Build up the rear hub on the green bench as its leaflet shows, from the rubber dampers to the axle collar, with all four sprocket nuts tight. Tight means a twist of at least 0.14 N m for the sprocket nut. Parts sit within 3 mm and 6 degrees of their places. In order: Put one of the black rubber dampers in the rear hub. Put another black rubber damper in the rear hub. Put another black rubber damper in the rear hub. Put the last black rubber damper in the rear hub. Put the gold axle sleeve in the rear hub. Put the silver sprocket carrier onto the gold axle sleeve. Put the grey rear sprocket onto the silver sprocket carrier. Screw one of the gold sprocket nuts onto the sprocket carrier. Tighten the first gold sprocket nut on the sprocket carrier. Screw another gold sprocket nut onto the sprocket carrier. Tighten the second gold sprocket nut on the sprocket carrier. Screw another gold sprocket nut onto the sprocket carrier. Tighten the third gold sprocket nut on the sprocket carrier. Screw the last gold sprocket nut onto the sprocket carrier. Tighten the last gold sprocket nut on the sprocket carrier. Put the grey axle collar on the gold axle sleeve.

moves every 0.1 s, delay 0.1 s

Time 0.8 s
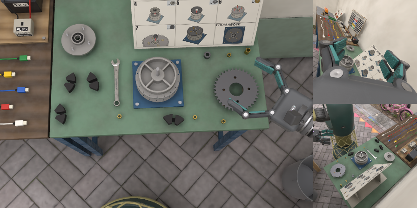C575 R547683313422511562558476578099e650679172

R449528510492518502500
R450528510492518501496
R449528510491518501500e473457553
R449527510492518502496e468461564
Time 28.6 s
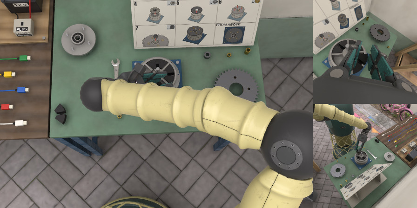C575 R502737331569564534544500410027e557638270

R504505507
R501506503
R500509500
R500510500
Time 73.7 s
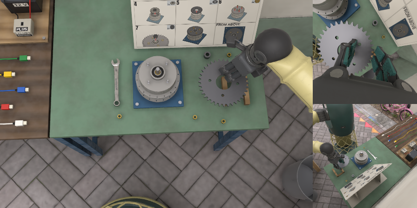C575 R554737342485598515581504559052e638688238

R442482483499518501500e481479518
R443484483499517501500
R442484483499518502500
R442483483499518502500
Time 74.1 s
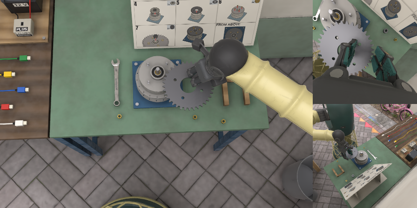C575 R529731334490598519594504534052e629677245

R445484483499517501500
R450486485499515501500e469476520
R463493489499511502500e477486516
R477502493499506502500
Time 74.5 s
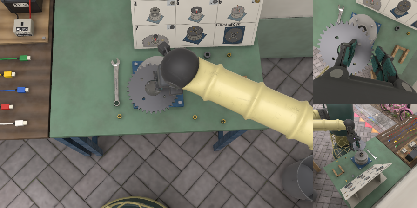C575 R505725327495598521600504507052e612662256

R490509496499503502500
R497511499
R499506500
R500500500
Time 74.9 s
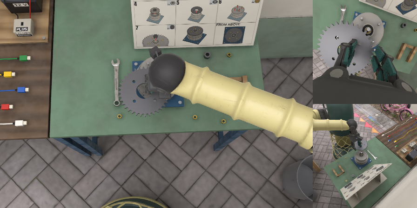C575 R502730327495598520600504504052e610662258

R500497499
hold
hold
R500497500500500502500
hold
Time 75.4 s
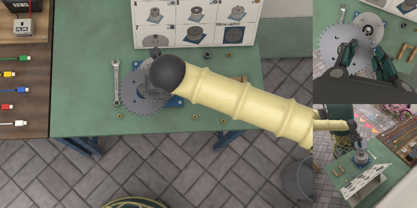C575 R502730326495598520600504505052e611663258

hold
R499498499
hold
hold
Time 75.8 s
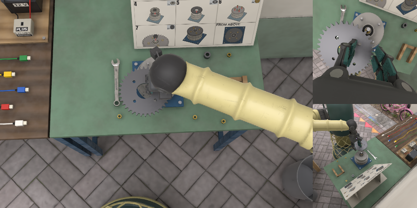C575 R502730327494598521600505505052e611663258

hold
R502497505
R506498512
R512499523
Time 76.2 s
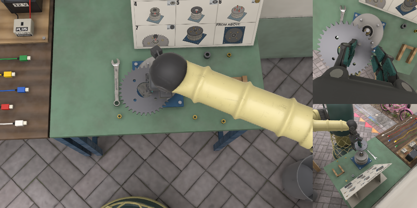C575 R503730328494598521600505505052e611663258

R516499532
R516498534
R514499529
R510500519
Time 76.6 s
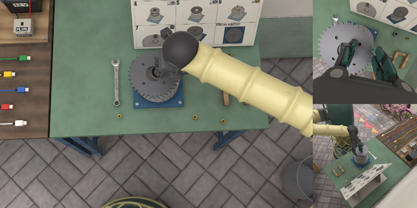C575 R510731342494598520600505505052e611666260

R505503509e502508503
R501509503e503510503
R500515500
R499516499
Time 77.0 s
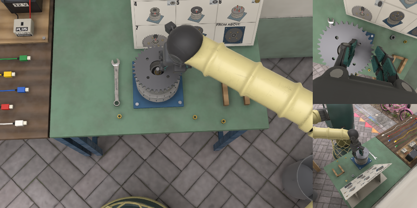C575 R512736346494598521600505505052e611670262

R499512499500500502500
R499505499
hold
hold
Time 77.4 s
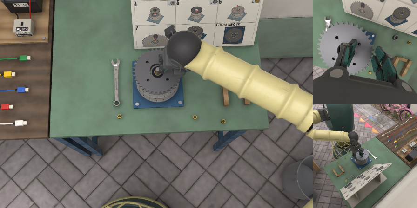C575 R512740346494598521600505505052e612672263

R500497499
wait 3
R500498499
R500500499
R500501499
R500500499
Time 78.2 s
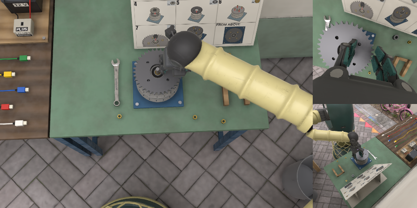C575 R512741346494598521600505505052e612672263

R500500500
R499500500
hold
hold
